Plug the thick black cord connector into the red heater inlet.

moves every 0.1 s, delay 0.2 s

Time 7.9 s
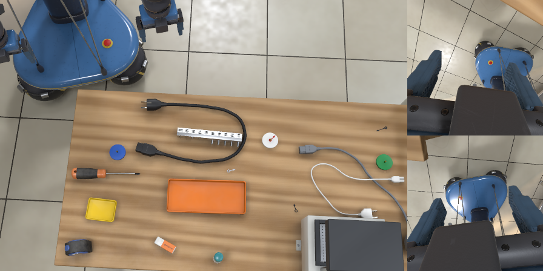C572 R364820408500600500402500478094e321780473 L469811426500600500402500478094e429777491

hold
B501502499
B502506497
B504513494
B506520491
R503500500 B509526487
B511532484
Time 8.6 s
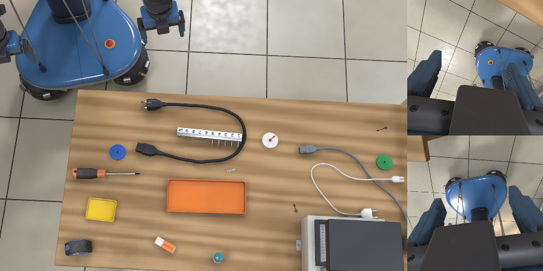C572 R365820407500600500402500480094e324780473 L471811424500600500402500480094e432777490

B512538482
B514543480
B516547477
B518552474
B519556472
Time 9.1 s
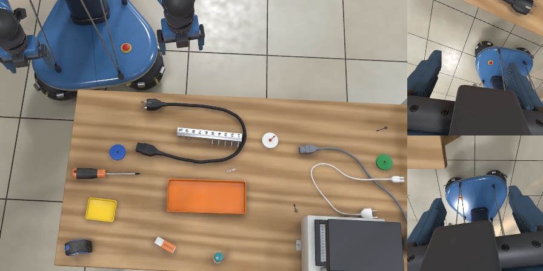C572 R379820404500600500401500486094e340780472 L486811414500600500401500486094e449777483

B520559471
B521562470
B522565469
B523566468
B523567467
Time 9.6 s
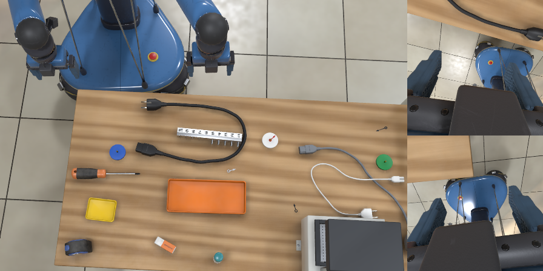C572 R401820397500600500400500498094e373780469 L508811393500600500400500498094e482777464

B524568467
B524567467
B523566467
B522565468
B521563469
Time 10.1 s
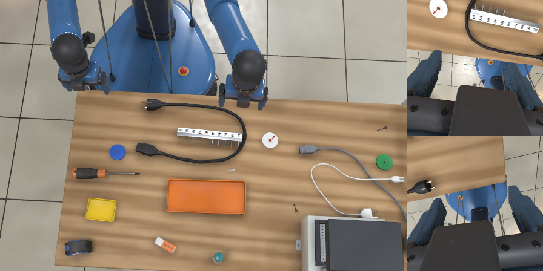C572 R423820385500600500401500511094e403780461 L528811368500600500401500511094e511777443

B521560471
B519557472
B518553474
B516548476
B515544479
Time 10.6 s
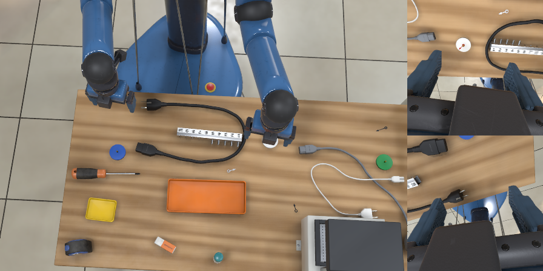C572 R439820375500600500402500521094e425780453 L543811347500600500402500521094e531777425

B513539481
B511533484
B509527487
B507522489
B505515492
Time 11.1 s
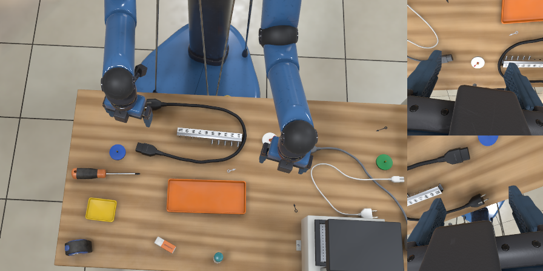C572 R450820366500600500404500528094e443780444 L551812331500600500404500528094e546777408

B502508496
hold
hold
hold
hold
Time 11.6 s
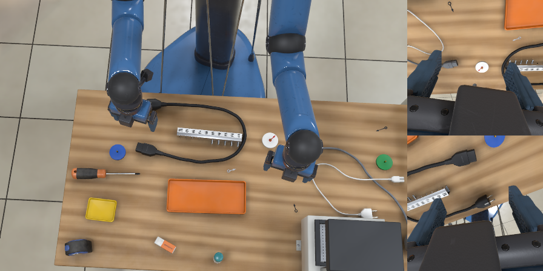C572 R453820364500600500405500530094e448780441 L553811327500600500405500530094e551777403

hold
hold
hold
hold
hold
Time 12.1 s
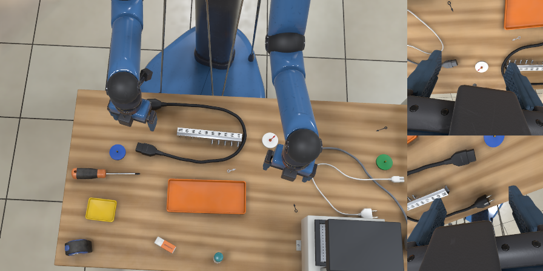C572 R452820364500600500405500530094e448780441 L553811327500600500405500530094e551777403

R489500504498500500500 L484501505499503500500
R477500506496500501500 L468503509498507501500
R468500508494500502500 L455505512497511501500
R464499509492500503500 L449506514497514501500
R465499509493500502500 L446509515496516502500
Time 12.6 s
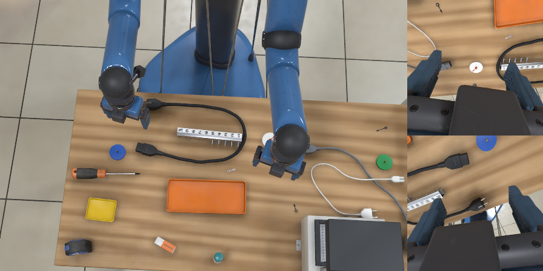C572 R446820365499600496405500530094e447781444 L544812329499600498407500537094e548779405

R469500508495500502500 L446510515496518503500
R476500506 L447512514496520504500
R483500505 L448514513496522504500
R492500502 L448515513496524505500
R498500501 L448517514496525506460
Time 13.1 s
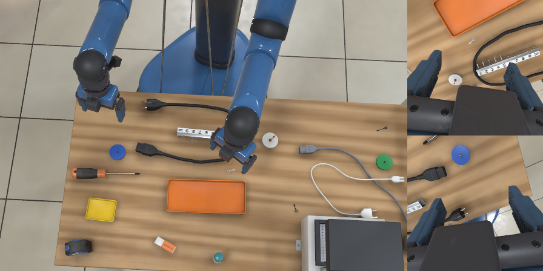C572 R429820370496599487405500530094e443783454 L512819338492599492428500569094e541782416

L448518514496526507500
L451518514496527507500
L454519513497527507500
L456521513498527507500
L459523512498527508500
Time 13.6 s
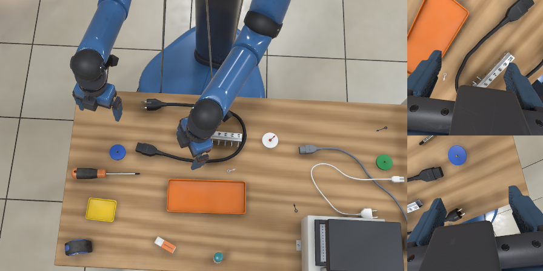C572 R428820371496599487405500530094e443783454 L486828346478597492465500594090e538782420

L462524511499526508500
L468525510500525507500
L474526509500522507500
L483524506500516505500
L491520503500509503500
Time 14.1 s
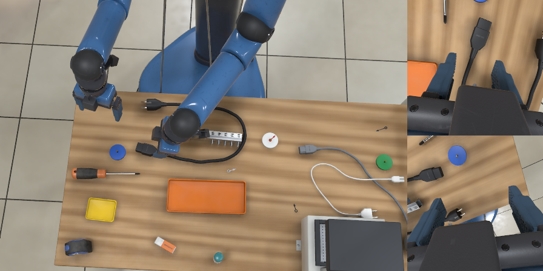C572 R428820371496599487405500530094e443783454 L466841353465594505514500599054e533781416

L497512501500504502500
hold
L500500500500500500500
hold
L499501500
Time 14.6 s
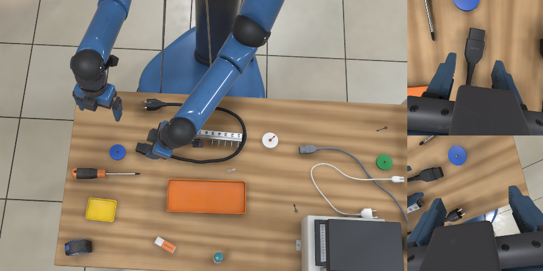C572 R428820371496599487405500530094e443783454 L462848354462592510526501597054e530779413

L495509500
L491518501
L491523501501500499500
L494524500
L497521500
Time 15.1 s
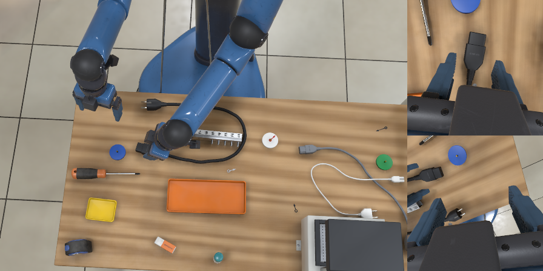C572 R428820371496599487405500530094e443783454 L459855354463592511526500597054e526777410

L500515500
L501506500
hold
hold
L500500500500500500460
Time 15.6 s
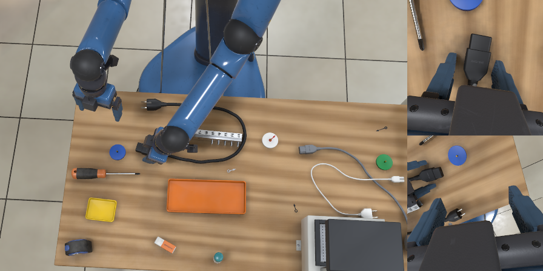C572 R428820371496599487405500530094e443783454 L459862354463592511526499597054e524775407

L500500500500500500460
L500500500500500500460
hold
L500500501500500500461
hold
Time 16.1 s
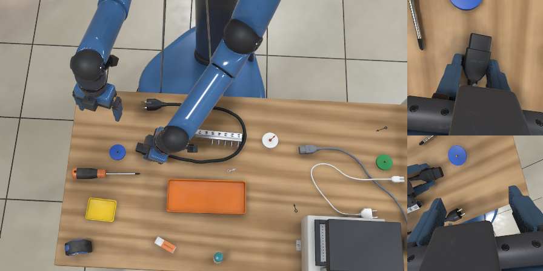C572 R428820371496599487405500530094e443783454 L459862354463592511526499597033e524775407

L500499500
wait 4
L504485500
L510470498500499500500
L523464496500495500500
L535465494500491500500
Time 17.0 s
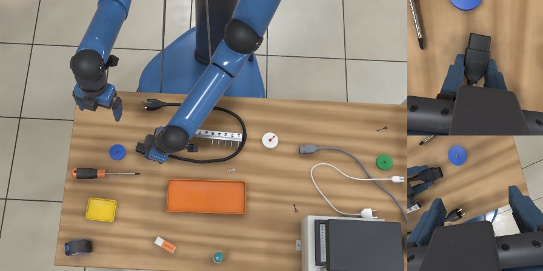C572 R428820371496599487405500530094e443783454 L459860354463592511526499597032e525776408

L545471492500487500500
L550477490500484500500
L553483489500483500500
L555488489501483499500
L556492489501482499500
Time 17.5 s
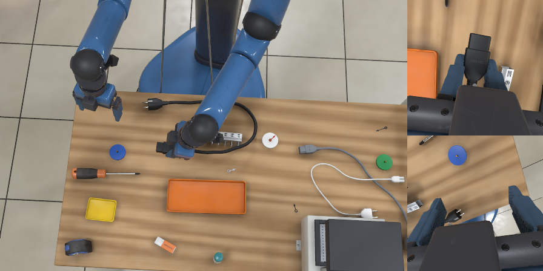C572 R428820371496599487405500530094e443783454 L479843350461592502507500600032e538782419

L556494489500481499500
L556496489500481499500
L556498488500481499500
L557500488500480499500
L557501488500480499500
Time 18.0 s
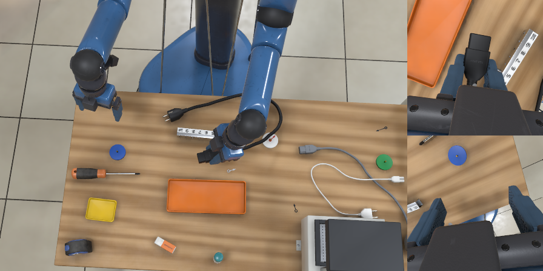C572 R428820371496599487405500530094e443783454 L509838344462592490473500596032e547785428

L557502488500480499500
L557504488500479499500
L557505489500479500500
L558506488500478500500
L558507488500478499500
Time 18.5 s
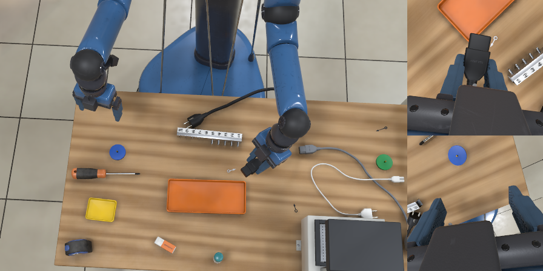C572 R428820371496599487405500530094e443783454 L542839336470592475436500577032e551785430

L557508487500477499500
L557510487500476499500
L557511487500476499500
L555513487501475499500
L551513487501475499500
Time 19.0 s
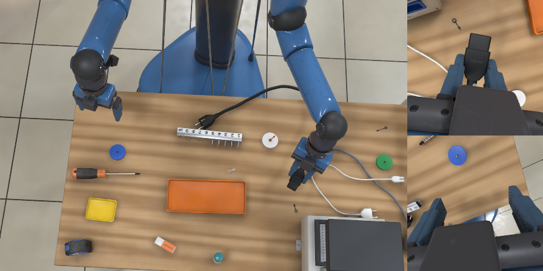C572 R428820371496599487405500530094e443783454 L570843329481592465412499547032e555784425

L543513486500478499500
L533512486500483499500
L521510486500490499500
L510507486
L504503491
